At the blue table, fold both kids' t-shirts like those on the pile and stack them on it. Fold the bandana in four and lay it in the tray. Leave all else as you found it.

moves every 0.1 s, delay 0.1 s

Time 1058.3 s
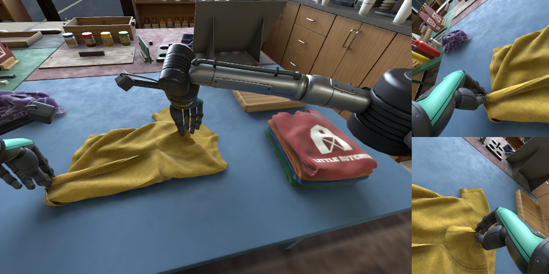C545 R485585338500599485499515599000t515540623i521553625m505553624r488548622l473551609e568534298 L414585300509599489560486421000t515459625i523449626m503450625r487453622l472452610e373534217 E494530

R499502503504497500500t501501500i500501499m499503500r500508500l499507500 L499501504503500502500t501493498i498503499m501500500r500495500l499495500
R499500505504497500500t500494501i500507500m499507501r500513501l500509500 L498500506503500502500t500505500i499491501m501492500r500490500l499486501
R498500506503496501500i500505500m500505501r500508500l500506500 L499500507503500502500t500500499i499499499m500497500r500495500l500495500
R498500508503496501500t500489502i500510501m500508501r500508500l500507500 L498499508503500502500t501506499i499491499m500493499r500492500l501493500
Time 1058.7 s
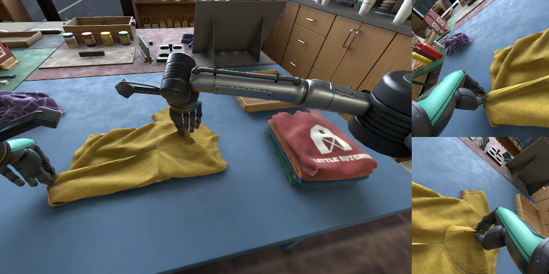C545 R484586340501600491495509599001t515540623i521555625m504556625r488555622l472556609e569535298 L413586302505600493560491421000t514460625i522447627m504448626r487448622l472446610e373535218 E494530

R498499509503496500500t500495501i500504500m500503500r500503499l500505500 L498498508503499502500t500502500i499499499m500498500r500498500l501500499
R498498510504496500500t500493500i500507500m500507500r500508500l500508500 L497497510503499502500t500507500i500494500m500493500r500493500l501494499
R497498511504496501500t500499500i500501500m500502500r500503500l500504500 L497497511503499502500t500503500i500498500m500497500r500497500l500497500
R496498513503496501500t500494500i500506500m500507500r500507500l500508500 L498496512503499502500t500508500i500493500m500492500r500492500l500492500
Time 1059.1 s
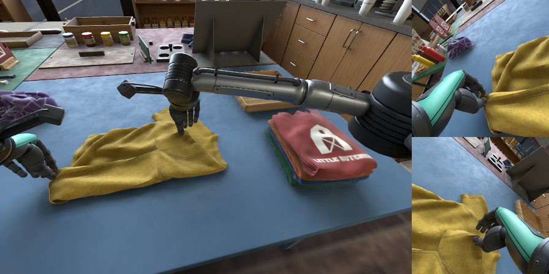C545 R483586344501600496489504599017t515531624i521563625m504562625r488563621l472564609e569535298 L412586306503600497561496421008t515465624i521441626m504442625r487442622l473440609e373535220 E494530

R496498513503497500500 L498495511502499502500t500508500i500492500m500492500r500492500l500491500e501498509
R498498508502498500500 L499497507
hold
L500500499
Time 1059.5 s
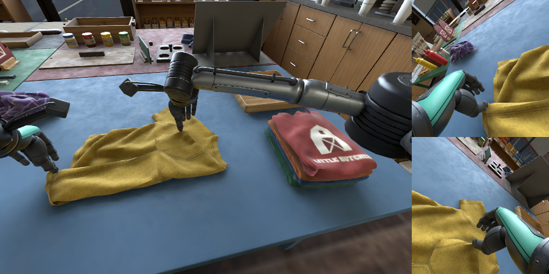C545 R481585349500600500484500599028t515525624i521569625m504569625r487569621l472571609e568535298 L411584311500600500562500421025t515473624i521433626m504433625r487433622l473430609e373535223 E494530

hold
hold
hold
R498496507501498500500t500496500i500503500m500503500r500503500l500503500 L501496508501500501500t500503500i500497500m500497500r500497500l500498500
R496492514502496500500t500497500i500502500m500502500r500502500l500502500 L502491516502499501500
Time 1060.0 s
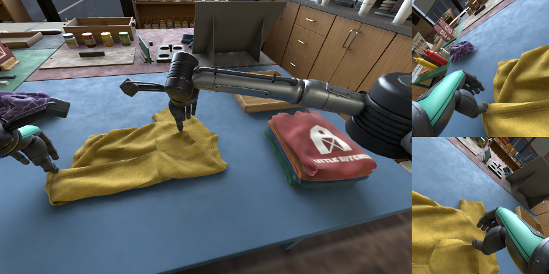C545 R481585349500600500484500599029t515525624i521569625m504569625r487570621l472572609e568535298 L411584311500600500562500421028t515474624i521432626m504432625r487432622l473429609e373535223 E494530

R494489519503496501500t500494500i500506500m500506500r500506500l500506500 L504488521502499502500t500505500i500495500m500496500r500495500l500496500
R494489521503496501500t500498500i500502500m500502500r500502500l500502500 L505488523502499502500t500503500i500498500m500498500r500498500
R494490521502496501500t500495500i500505500m500505500r500505500l500505500 L506489524502499501500t500503500i500497500m500497500r500497500l500496500
R494492522502497501500e489495502 L507492524502500501500
